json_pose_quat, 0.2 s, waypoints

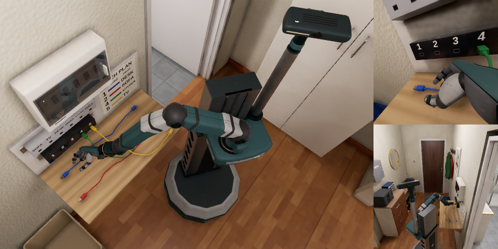R -52 -736 46, 42 -69 -59, -85 -52 0, 21, tips 16 22 124, 16 71 126, 6 44 74. Base. Camera 523 -515 1373, -43 23 -87, 29 95 11
{"arm": {"position": [-0.052, -0.736, 0.046], "rotation": [0.223, 0.777, -0.435, 0.396], "gripper": 0.021, "thumb": [0.016, 0.022, 0.124], "index": [0.016, 0.071, 0.126], "middle": [0.006, 0.044, 0.074]}, "base": [0.000, 0.000, 0.000]}

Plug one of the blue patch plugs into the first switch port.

{"arm": {"position": [-0.048, -0.766, 0.036], "rotation": [0.221, 0.779, -0.432, 0.397], "thumb": [0.015, 0.021, 0.124]}}
